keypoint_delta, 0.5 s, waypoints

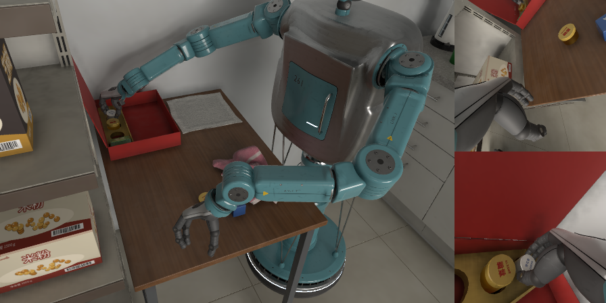R -423 778 1166, -15 98 8, -88 -17 44, 32, tips 16 21 124, 21 68 125, 4 69 125. L -41 713 513, -2 93 -37, 85 -18 -50, 57, tips 15 -11 124, 21 -82 125, 4 -82 125. Base. Camera 827, 3 63 77, 100 -4 0

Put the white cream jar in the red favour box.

R497494501504500497496499501t500497500i500503500m500503500 L500500500504499498496500502t500500500i500500500m500500500
